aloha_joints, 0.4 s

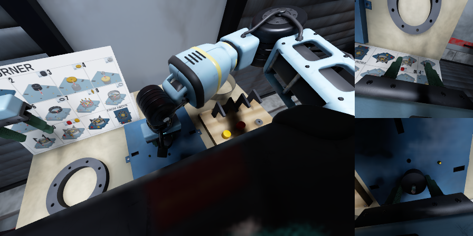R joints 124 20 -105 122 -93 76 -78, 358 -43 27, -1 0 -100, 1 100 0, 57. L joints 127 60 -91 111 96 -94 51, 475 304 134, 0 1 -100, 0 100 1, 60. Torso joints 385. Base. Head -22 58. Camera 186 -26 448, 49 -20 -85, -37 -93 0
[2.216, 1.039, -1.596, 1.933, 1.673, -1.644, 0.895, 0.55, 2.157, 0.357, -1.836, 2.134, -1.622, 1.325, -1.363, 0.52, 0.385, 0.000, 0.000, 0.000, -0.384, 1.011]

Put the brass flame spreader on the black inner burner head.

[2.216, 1.039, -1.596, 1.933, 1.673, -1.644, 0.895, 0.55, 2.157, 0.353, -1.840, 2.137, -1.632, 1.327, -1.354, 0.87, 0.385, 0.000, 0.000, 0.000, -0.382, 1.011]
